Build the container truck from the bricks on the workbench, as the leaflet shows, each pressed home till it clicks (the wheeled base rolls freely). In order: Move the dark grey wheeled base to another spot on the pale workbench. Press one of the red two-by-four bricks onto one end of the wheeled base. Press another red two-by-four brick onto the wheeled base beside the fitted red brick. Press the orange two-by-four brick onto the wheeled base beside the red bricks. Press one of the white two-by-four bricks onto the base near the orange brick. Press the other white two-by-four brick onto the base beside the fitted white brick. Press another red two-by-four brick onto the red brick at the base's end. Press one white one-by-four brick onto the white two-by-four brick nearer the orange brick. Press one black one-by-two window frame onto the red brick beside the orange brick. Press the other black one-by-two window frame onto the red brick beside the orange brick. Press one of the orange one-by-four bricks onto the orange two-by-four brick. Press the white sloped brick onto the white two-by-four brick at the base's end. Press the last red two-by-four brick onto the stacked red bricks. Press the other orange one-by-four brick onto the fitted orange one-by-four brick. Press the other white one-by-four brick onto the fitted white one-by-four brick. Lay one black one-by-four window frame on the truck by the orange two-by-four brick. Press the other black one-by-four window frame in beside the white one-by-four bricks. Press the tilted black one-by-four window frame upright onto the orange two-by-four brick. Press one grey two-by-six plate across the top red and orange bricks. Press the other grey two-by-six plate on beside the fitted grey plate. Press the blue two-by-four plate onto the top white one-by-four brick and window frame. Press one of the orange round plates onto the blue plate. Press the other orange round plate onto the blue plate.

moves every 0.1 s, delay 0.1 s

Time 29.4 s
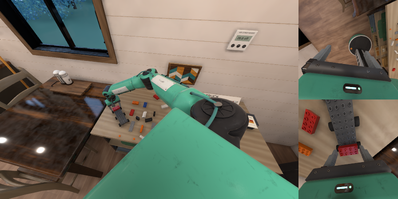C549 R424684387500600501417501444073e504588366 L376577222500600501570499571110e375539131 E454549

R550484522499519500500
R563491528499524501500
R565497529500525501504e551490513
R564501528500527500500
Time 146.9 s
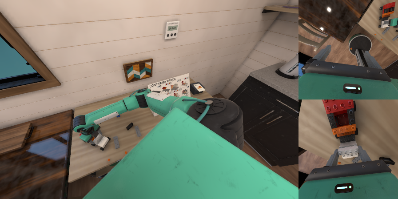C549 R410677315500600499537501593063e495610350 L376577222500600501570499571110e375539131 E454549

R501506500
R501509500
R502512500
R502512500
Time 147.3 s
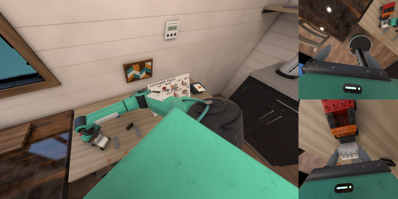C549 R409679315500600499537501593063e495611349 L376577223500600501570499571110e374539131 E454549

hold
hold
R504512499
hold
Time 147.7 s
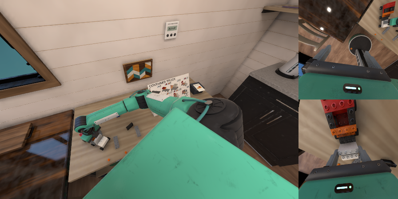C549 R408680316499600499537501593063e494611349 L376577223500600501570499571110e374539132 E454549

R504511499
R504506499
R503500499500500499510
R503499500
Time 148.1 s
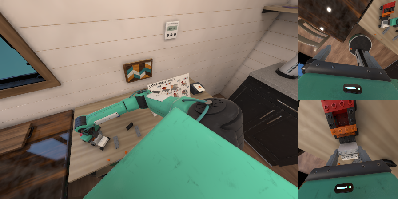C549 R409679316499600499537501593063e495611349 L376577223500600501570499571110e374539132 E454549

R502499499500500500500
R502498499
R502496499
R501484500
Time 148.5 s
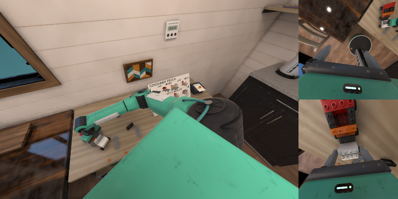C549 R410679315500600499537501593073e495611349 L376577222500600501570499571110e375539131 E454549

R504473503500501500504
R524477514500504500500
R546489526500508500504
R557499532500510500500
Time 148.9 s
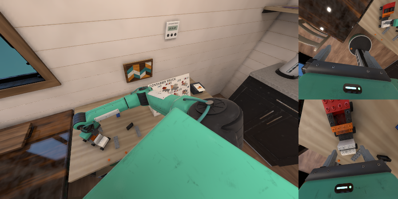C549 R414671317500600499539500592077e500608354 L376577223501600501570499571110e375539132 E454549

R558505533500511500503
R556508531500511500500
R554511530500511500500
R552513530500511500500e553493511
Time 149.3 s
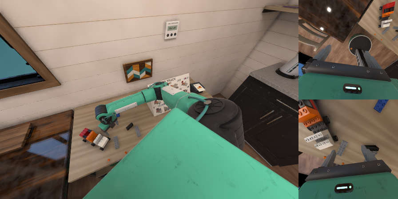C549 R437673331499600500554500584084e524608363 L376577222500600501570499571110e374539131 E454549

R550516529500510499500
R539518522500506499500
R527518514500504500500
R514511506
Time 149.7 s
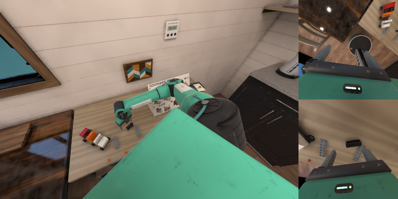C549 R457679343500600500565500576084e545605366 L376576222500600501570499571110e374539131 E454549

hold
hold
hold
R501500500
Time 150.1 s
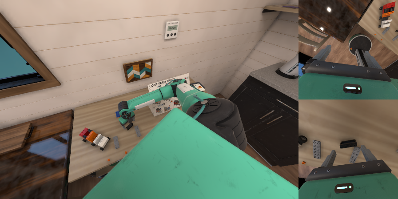C549 R461682344500600500566500575084e548605366 L376577222500600501570499571110e374539131 E454549

hold
R501508500
R501524500
R501533500
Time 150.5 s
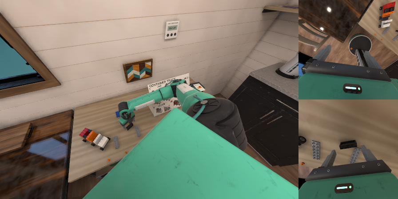C549 R461685345500600500566500575084e548606366 L376577222500600501570499571110e374539131 E454549

R501531500
R501521500
R501509500
hold
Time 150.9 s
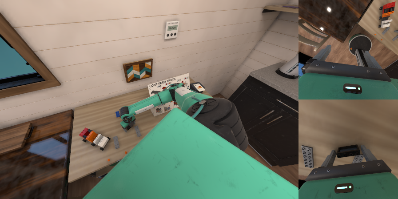C549 R461697345500600500566500575084e547611363 L376577222500600501570499571110e374539131 E454549

hold
R501499500500500500466
hold
hold
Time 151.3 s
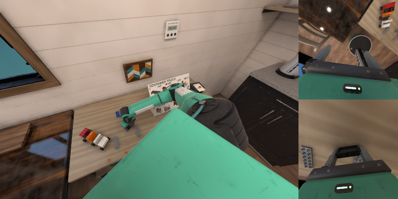C549 R461697345500600500566500575063e546611363 L376577222500600501570499571110e374539131 E454549

hold
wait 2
R495485497
R486472493500498500500
R471466488500495500500
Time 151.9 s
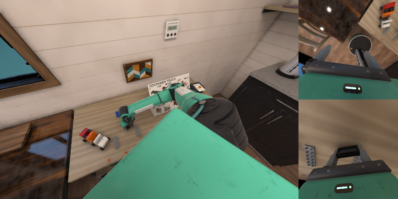C549 R459693344500600500566500575063e546610363 L376577222500600501570499571110e374539131 E454549

R459467483500494500500e459495502
R452468480501492500500
R451471478501491500500
R451474478500491500500
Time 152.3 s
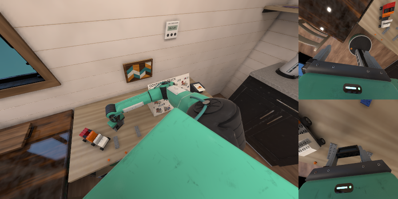C549 R441679337500600500557500582063e531608364 L376577222500600501570499571110e374539131 E454549

R450475478500491500500
R449477478500491500500
R449479478500491500500
R449485478501492501500
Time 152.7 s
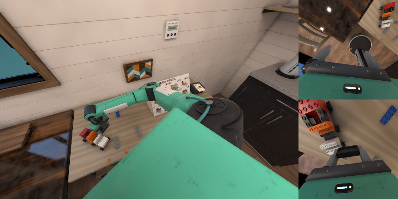C549 R419669327501600500545499589063e508606359 L376577222500600501570499571110e375539131 E454549

R452493479501493501500
R466505484500495500500
R481514491500497501500
R494512497500499501500
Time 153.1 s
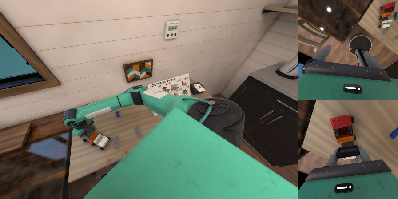C549 R401668320501600501537499593063e489604350 L376577222500600501570499571110e375539131 E454549

R500504500
hold
hold
R502504500
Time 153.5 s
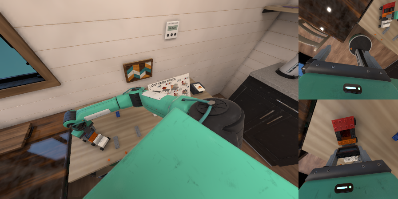C549 R399671319500600501536499593063e487605347 L376577222500600501570499571110e375539131 E454549

R502510500499500501500
R502515500
R502518501
R501519500
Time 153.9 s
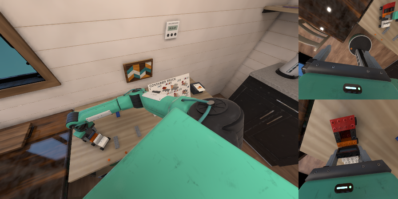C549 R400676319500600500537500593063e488607347 L376577222500600501570499571110e375539131 E454549

R500518500
R499512500500500500500
R501507500
R502507500
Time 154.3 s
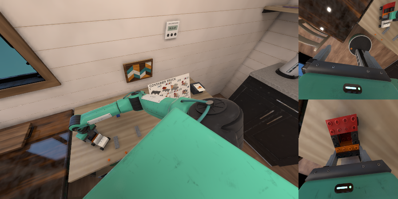C549 R399683319500600500537500593063e487610344 L376577222500600501570499571110e375539131 E454549

R503509500
R503513500
R503516500
R504516499
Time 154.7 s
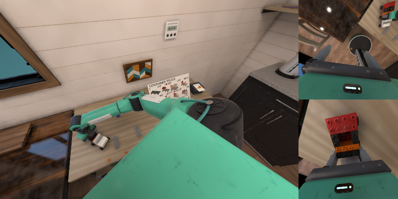C549 R397683320498600500537501593064e486610344 L376577223500600501570499571110e374539132 E454549

R505516499
hold
hold
hold
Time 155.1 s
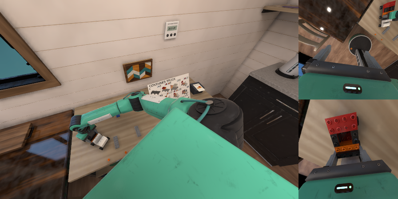C549 R397683320498600500537501593063e486610344 L375577223500600501570499571110e374539132 E454549

R506508499
R505501499500500497510
R503499500500500498509
hold
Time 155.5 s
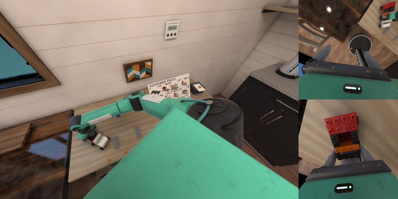C549 R399684319500600500537500593073e487610344 L376577223501600501570499571110e375539131 E454549

hold
hold
hold
R501496500
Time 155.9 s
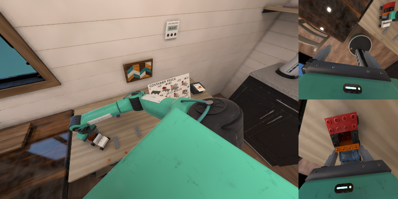C549 R399683319500600500537500593072e487610344 L376576222500600501570499571110e375539131 E454549

R501479500
R501464500
R497471502
R494489502
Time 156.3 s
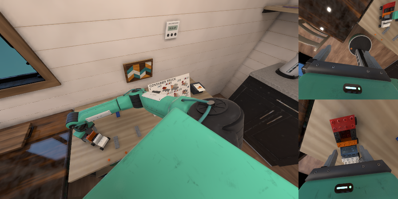C549 R399673319500600500537500593072e487607346 L376577222500600501570499571110e375539131 E454549

R495499501
R499500501501500500500
hold
R502499500500500500460
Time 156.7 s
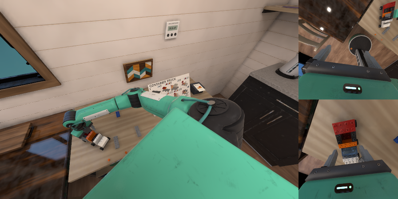C549 R397673320500600500537499593072e485605346 L376577222500600501570499571110e375539131 E454549

R502499500500500500460
R501499500500500500460
R501499500500500500460
R501499500500500500469
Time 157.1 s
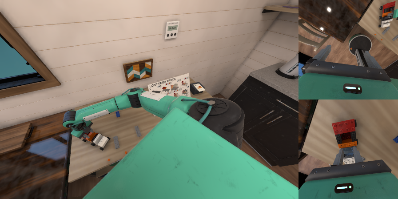C549 R397673320500600500537499593022e485605346 L376577222500600501570499571110e375539131 E454549

hold
hold
hold
R502502500
R502506500
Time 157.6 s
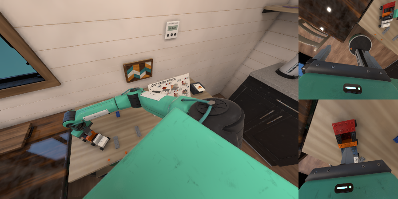C549 R397673320500600500537499593000e485605346 L376577222500600501570499571110e375539131 E454549

R501510500
R501512500
R502515499
R502515499
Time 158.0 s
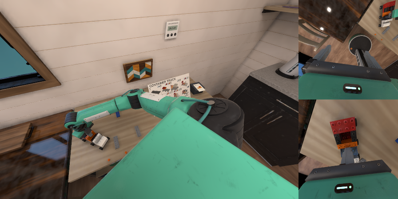C549 R396676320500600501537499593000e485606345 L376577223500600501570499571110e374539132 E454549

R503516499
R503516499499500499500
hold
hold
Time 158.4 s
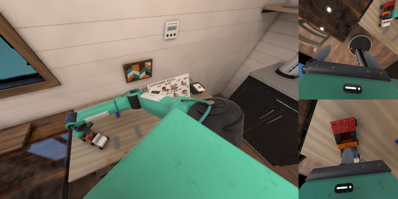C549 R395676321498600501537499593000e484607345 L375577223500600501570499571110e374539132 E454549

hold
hold
R505519498
R505522498
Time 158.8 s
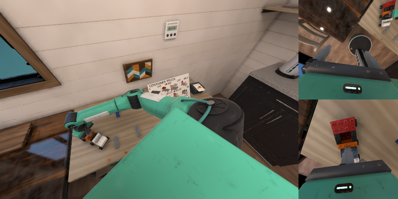C549 R395676321498600501537499593000e484606345 L375577223500600501570499571110e374539132 E454549

R505523498
hold
R506523498
hold
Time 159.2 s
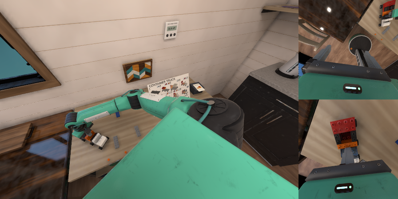C549 R394676321497600502537499593000e483607346 L375577223500600501570499571110e373539133 E454549

hold
hold
R506508498
R506495498
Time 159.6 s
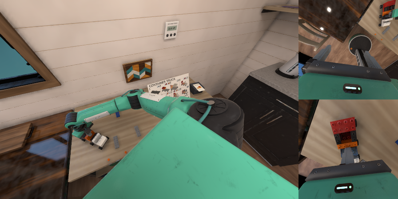C549 R395676321498600502537499593000e484607345 L375577223500600501570499571110e373539132 E454549

R503488499
R502481499
R503473499
R503467499500500500540
